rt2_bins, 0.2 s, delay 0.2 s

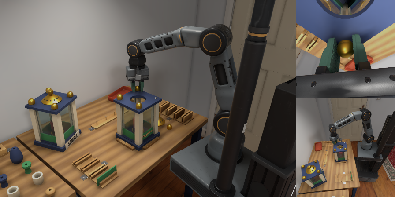R 460 162 999, 0 0 -100, 39 92 0, 25. Base. Camera -392 776 1516, 69 -55 -48, -61 -79 2

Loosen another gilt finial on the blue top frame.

0 128 128 128 126 127 220 255 128 128 128
